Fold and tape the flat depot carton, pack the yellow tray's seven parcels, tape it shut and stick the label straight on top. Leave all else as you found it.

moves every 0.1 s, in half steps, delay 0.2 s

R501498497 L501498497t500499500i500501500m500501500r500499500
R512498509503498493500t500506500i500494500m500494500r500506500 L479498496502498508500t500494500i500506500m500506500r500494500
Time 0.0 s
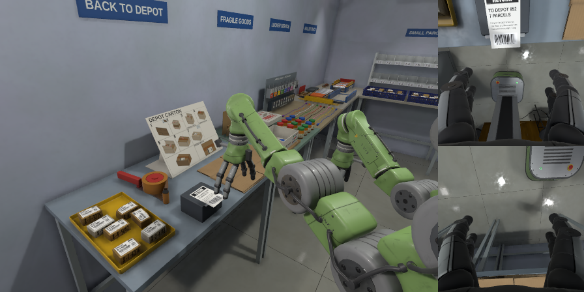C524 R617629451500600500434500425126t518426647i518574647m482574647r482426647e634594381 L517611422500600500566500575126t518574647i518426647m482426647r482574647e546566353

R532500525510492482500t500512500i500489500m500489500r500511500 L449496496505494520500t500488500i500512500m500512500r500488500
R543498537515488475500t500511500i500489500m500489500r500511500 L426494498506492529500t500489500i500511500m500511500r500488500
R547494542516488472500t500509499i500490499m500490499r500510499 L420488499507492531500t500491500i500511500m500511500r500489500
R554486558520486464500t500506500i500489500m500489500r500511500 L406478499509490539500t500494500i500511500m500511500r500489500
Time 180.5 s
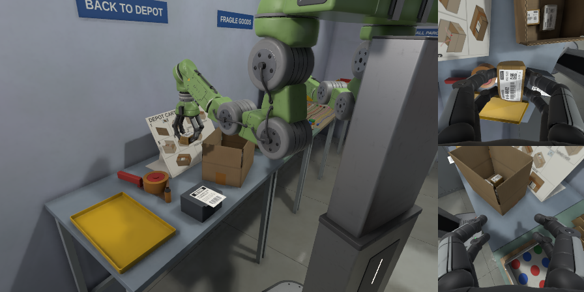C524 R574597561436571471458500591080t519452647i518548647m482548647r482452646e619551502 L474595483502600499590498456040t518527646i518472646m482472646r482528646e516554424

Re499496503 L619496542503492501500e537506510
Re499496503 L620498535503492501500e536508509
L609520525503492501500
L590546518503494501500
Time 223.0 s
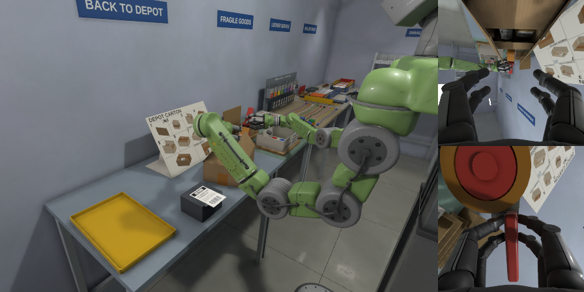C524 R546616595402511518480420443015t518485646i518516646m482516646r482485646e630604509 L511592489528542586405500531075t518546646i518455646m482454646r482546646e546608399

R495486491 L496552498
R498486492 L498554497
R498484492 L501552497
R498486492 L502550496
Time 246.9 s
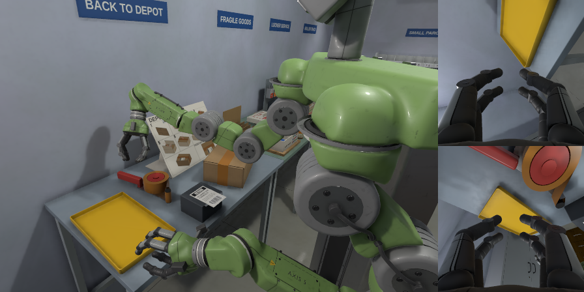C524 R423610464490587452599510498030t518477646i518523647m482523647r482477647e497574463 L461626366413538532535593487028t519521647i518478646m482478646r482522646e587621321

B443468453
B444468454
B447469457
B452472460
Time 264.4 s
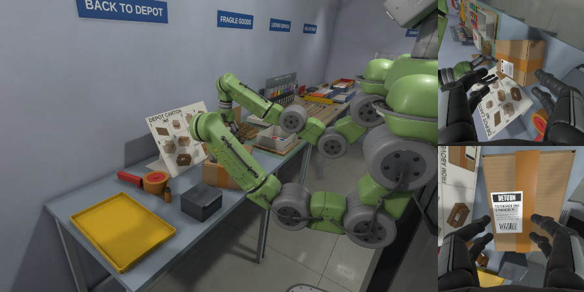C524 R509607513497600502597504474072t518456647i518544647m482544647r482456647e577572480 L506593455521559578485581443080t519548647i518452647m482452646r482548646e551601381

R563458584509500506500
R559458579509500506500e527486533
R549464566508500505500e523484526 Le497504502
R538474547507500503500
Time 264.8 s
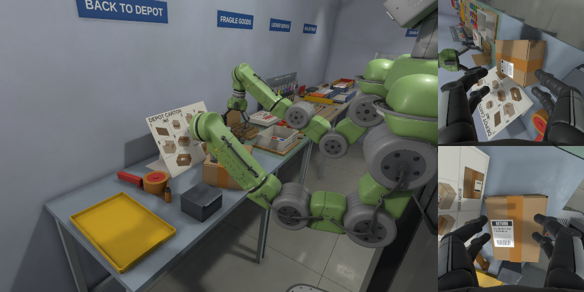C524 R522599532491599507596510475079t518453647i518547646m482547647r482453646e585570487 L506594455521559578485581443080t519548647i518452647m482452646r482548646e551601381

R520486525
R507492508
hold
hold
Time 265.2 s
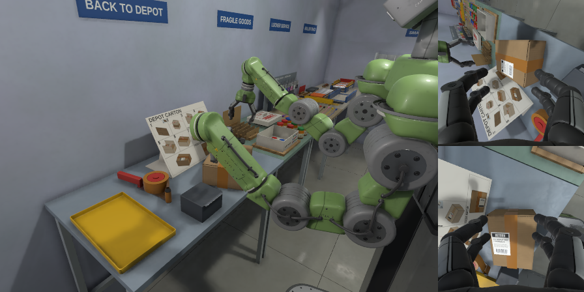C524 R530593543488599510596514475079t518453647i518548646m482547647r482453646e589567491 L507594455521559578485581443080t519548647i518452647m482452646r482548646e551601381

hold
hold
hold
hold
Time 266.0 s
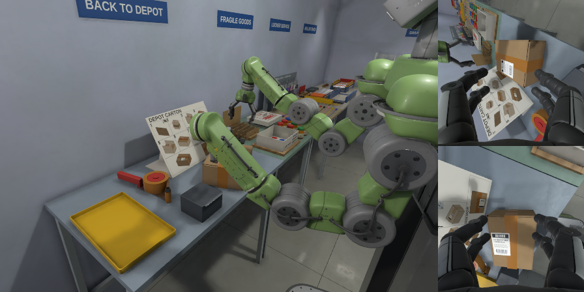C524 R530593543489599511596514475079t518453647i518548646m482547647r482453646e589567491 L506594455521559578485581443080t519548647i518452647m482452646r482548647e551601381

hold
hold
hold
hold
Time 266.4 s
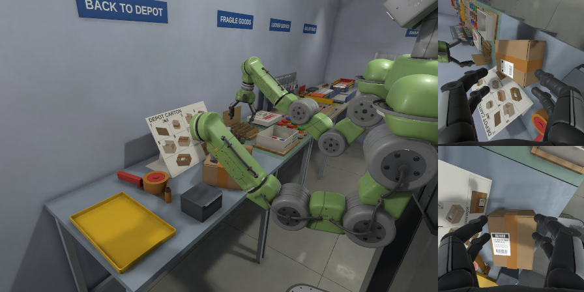C524 R530593543489599511596514475079t518453647i518548646m482547647r482453646e589567491 L506594455521559578485581443080t519548647i518452647m482452646r482548646e551601381

done
